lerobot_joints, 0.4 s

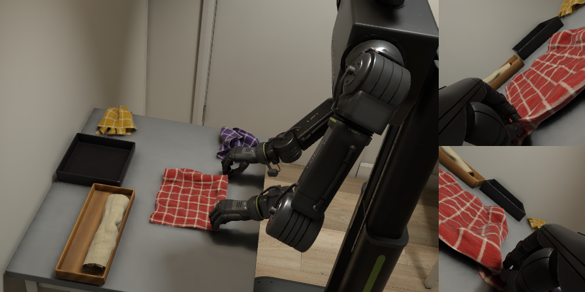R joints -21 19 -39 90 -69 -40 97, 321 -126 25, 34 1 -94, 94 -10 34, 0, tips 14 38 103, 18 48 106, 4 45 104, -10 41 102, -23 43 92. L joints 20 28 -101 88 -44 -73 119, 321 77 26, 35 -3 -94, -94 -1 -35, 0, tips 13 -39 102, 17 -49 105, 3 -46 104, -11 -43 102, -23 -46 92. Torso joints 922. Base. Camera 286 1093 1111, 5 -78 -63, -98 -15 11
{"right_j1.pos": -20.7, "right_j2.pos": 19.2, "right_j3.pos": -38.9, "right_j4.pos": 90.4, "right_j5.pos": -69.4, "right_j6.pos": -39.5, "right_j7.pos": 97.2, "right_grip.pos": 0, "right_thumb_x.pos": 13.9, "right_thumb_y.pos": 38.3, "right_thumb_z.pos": 102.6, "right_index_x.pos": 18.1, "right_index_y.pos": 47.9, "right_index_z.pos": 105.8, "right_middle_x.pos": 4.0, "right_middle_y.pos": 44.9, "right_middle_z.pos": 104.1, "right_ring_x.pos": -10.1, "right_ring_y.pos": 41.3, "right_ring_z.pos": 102.0, "right_little_x.pos": -22.8, "right_little_y.pos": 43.0, "right_little_z.pos": 92.1, "left_j1.pos": 20.3, "left_j2.pos": 27.8, "left_j3.pos": -101.2, "left_j4.pos": 88.2, "left_j5.pos": -44.1, "left_j6.pos": -73.4, "left_j7.pos": 119.2, "left_grip.pos": 0, "left_thumb_x.pos": 13.0, "left_thumb_y.pos": -39.0, "left_thumb_z.pos": 101.8, "left_index_x.pos": 17.0, "left_index_y.pos": -49.4, "left_index_z.pos": 105.1, "left_middle_x.pos": 2.9, "left_middle_y.pos": -46.3, "left_middle_z.pos": 103.9, "left_ring_x.pos": -10.8, "left_ring_y.pos": -43.4, "left_ring_z.pos": 101.9, "left_little_x.pos": -22.9, "left_little_y.pos": -45.6, "left_little_z.pos": 91.9, "t1.pos": 922.1, "forward.pos": 0.0, "left.pos": 0.0, "turn_left.pos": 0.0}

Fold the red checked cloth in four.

{"right_j1.pos": -18.8, "right_j2.pos": 22.5, "right_j3.pos": -39.4, "right_j4.pos": 98.1, "right_j5.pos": -44.7, "right_j6.pos": -43.7, "right_j7.pos": 76.8, "right_grip.pos": 0, "right_thumb_x.pos": 14.7, "right_thumb_y.pos": 52.7, "right_thumb_z.pos": 95.5, "right_index_x.pos": 16.8, "right_index_y.pos": 34.7, "right_index_z.pos": 100.5, "right_middle_x.pos": 4.1, "right_middle_y.pos": 41.8, "right_middle_z.pos": 102.8, "right_ring_x.pos": -10.2, "right_ring_y.pos": 41.7, "right_ring_z.pos": 102.0, "right_little_x.pos": -22.8, "right_little_y.pos": 43.0, "right_little_z.pos": 92.1, "left_j1.pos": 21.2, "left_j2.pos": 31.2, "left_j3.pos": -96.1, "left_j4.pos": 96.0, "left_j5.pos": -31.6, "left_j6.pos": -69.5, "left_j7.pos": 108.8, "left_grip.pos": 0, "left_thumb_x.pos": 15.1, "left_thumb_y.pos": -51.0, "left_thumb_z.pos": 95.8, "left_index_x.pos": 17.0, "left_index_y.pos": -39.1, "left_index_z.pos": 101.2, "left_middle_x.pos": 3.2, "left_middle_y.pos": -43.5, "left_middle_z.pos": 102.7, "left_ring_x.pos": -10.8, "left_ring_y.pos": -43.3, "left_ring_z.pos": 101.9, "left_little_x.pos": -22.9, "left_little_y.pos": -45.5, "left_little_z.pos": 91.9, "t1.pos": 922.6, "forward.pos": 0.0, "left.pos": 0.0, "turn_left.pos": 0.0}
